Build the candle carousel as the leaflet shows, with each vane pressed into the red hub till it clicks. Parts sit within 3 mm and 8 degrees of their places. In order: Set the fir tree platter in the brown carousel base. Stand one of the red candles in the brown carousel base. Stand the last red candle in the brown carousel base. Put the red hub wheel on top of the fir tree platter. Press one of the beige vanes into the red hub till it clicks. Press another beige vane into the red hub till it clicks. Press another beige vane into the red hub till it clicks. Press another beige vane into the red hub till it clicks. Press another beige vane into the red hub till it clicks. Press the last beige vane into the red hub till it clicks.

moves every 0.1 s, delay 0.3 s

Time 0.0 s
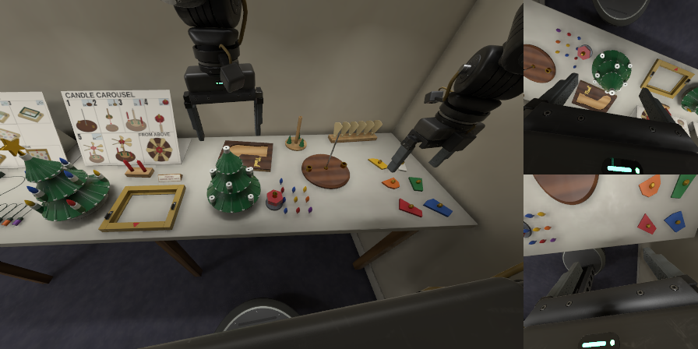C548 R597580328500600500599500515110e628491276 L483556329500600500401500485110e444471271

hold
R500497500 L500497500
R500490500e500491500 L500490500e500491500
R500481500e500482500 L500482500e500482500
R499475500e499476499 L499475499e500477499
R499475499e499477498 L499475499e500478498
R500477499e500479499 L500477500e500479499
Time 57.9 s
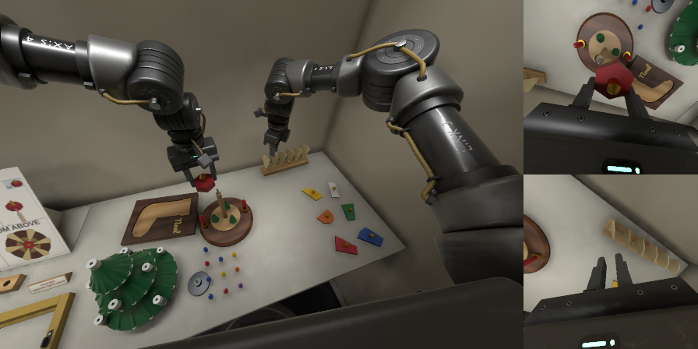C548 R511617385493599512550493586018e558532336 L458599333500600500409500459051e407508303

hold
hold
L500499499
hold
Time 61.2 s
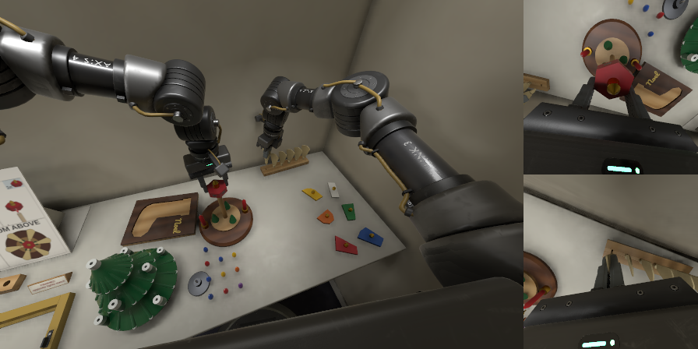C548 R505628393486598511562500578002e551543337 L465606333500600500409500459051e414512307

R491492481489496516500 L501508500
R491492480489496517500 L500507500500499500500
R490492480489496517500 L499504499500494500500
R490492480489496516500 L498501499500488500500
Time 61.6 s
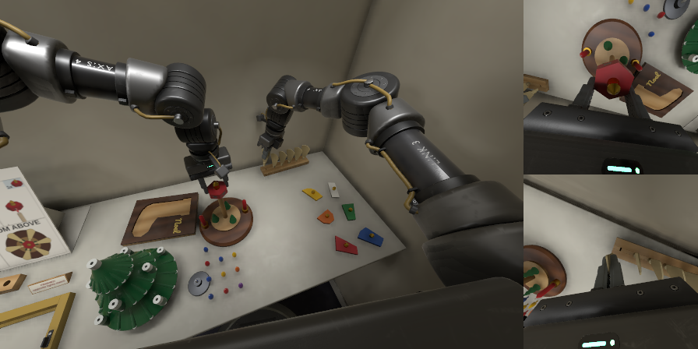C548 R502626387472596500558517580002e558544338 L465608332500600500409500459051e414514308

R490491481489496516500 L498500499500484500500
R491491481489496517500 L498500498500483500500
R492491480489496517500 L498500498500484500500
R492491481489496516500e515512499 L498500498500486500500
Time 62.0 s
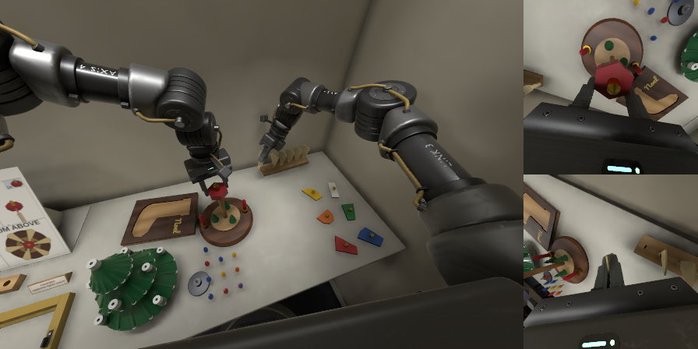C548 R498622379450585484546542578002e568549338 L465609332500600500416500446051e413515309

R492490481489496516500 L499500499500492500500
R492490481490496516500
R492490481490496516500
R492490481489496516500
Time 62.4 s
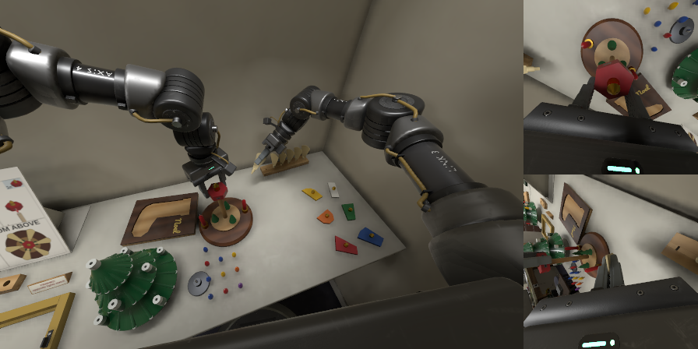C548 R495618371433567468529563572002e574554338 L464609332500600500428500431051e412516308

R493490482489496516500
R493490482489496516500
R493489482489496516500
R494489481489496516500
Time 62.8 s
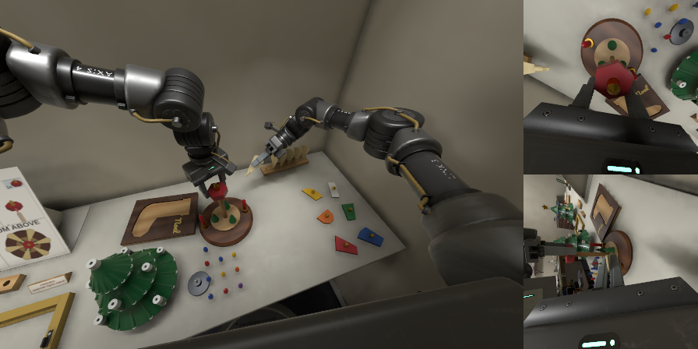C548 R492615364423547457511577563002e577561337 L464609332500600500428500431051e412516309

R494489482490496517500
R494489482490497517500
R492489480489497516500
R491489479489496515500
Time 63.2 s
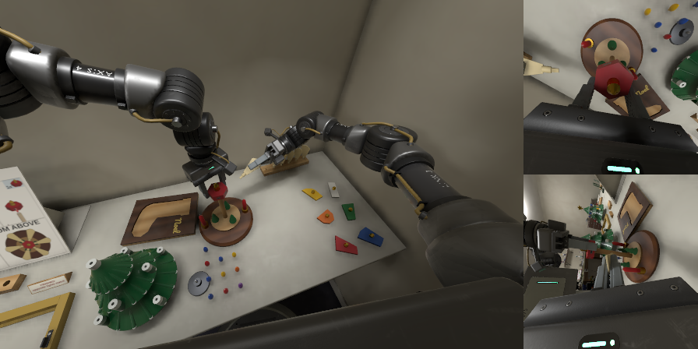C548 R489609356418517446486586549002e579573335 L464609332500600500428500431051e412516309

R487493479493497510500
R485496482497499505500
R489498488
hold
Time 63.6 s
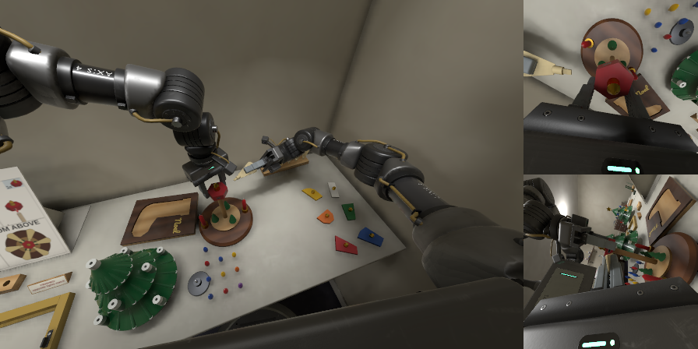C548 R484605347419493441466587536002e578584332 L464609332500600500428500431051e412516308

hold
hold
hold
R496500495
R492501492501500500500
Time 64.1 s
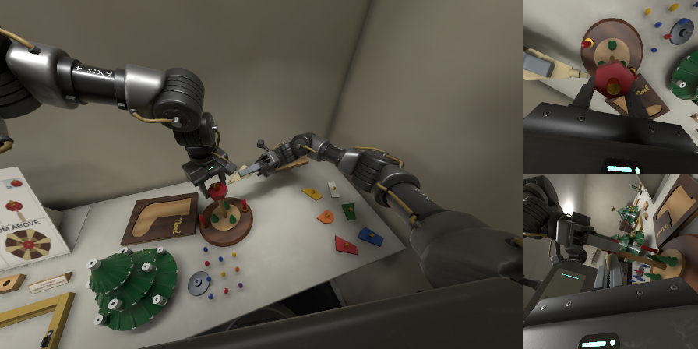C548 R482605344420491441465587535002e578587331 L464609332500600500428500431051e412516308

R491501491
R493500492
R493500492 L501500501
R493500493 L502500502
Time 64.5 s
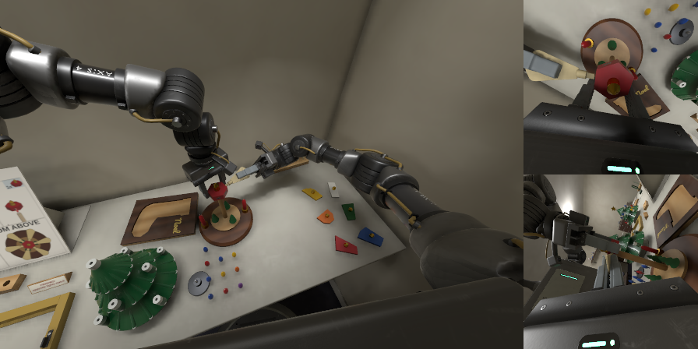C548 R479605342420492441465586536002e578589330 L464609332500600500428500431051e412516309

R494500494 L503500502
R493500493 L504500504
R493500493
hold
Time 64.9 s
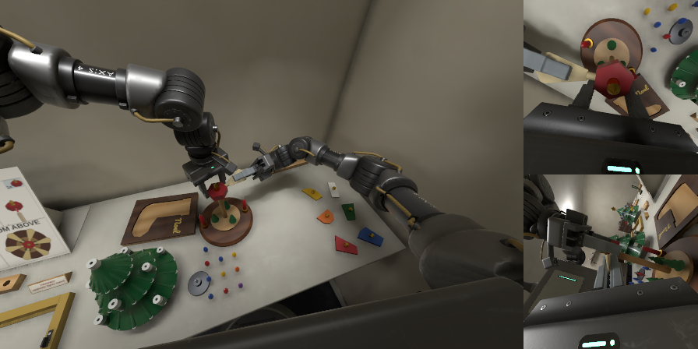C548 R477605340419491442465586536002e578591329 L464609332499600500428499431051e412516309

R497500497 L502500501
R501500501 L500500499
R502500502
hold
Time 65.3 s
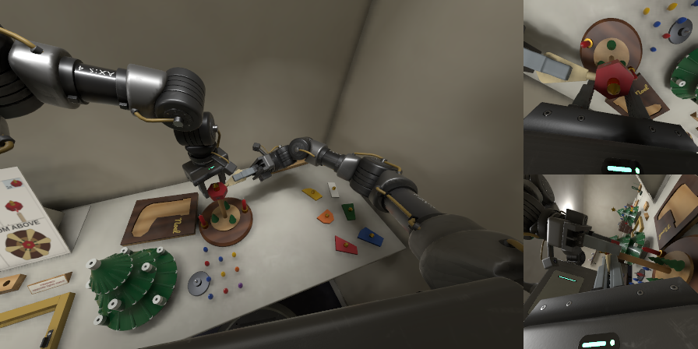C548 R478605340419491442465586536002e578591329 L464609332500600500427499431051e412516309

hold
hold
L499500499
hold
hold
R502500502500500500516
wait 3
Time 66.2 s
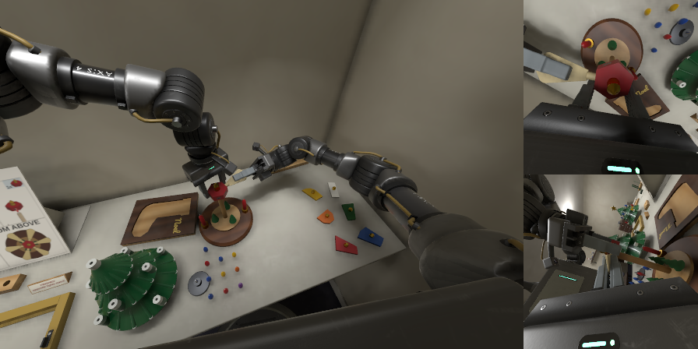C548 R478605340420491441464586536002e578590329 L464609332500600500428500431051e412516309

hold
hold
R505500505
R516500515
R524496525501501498500
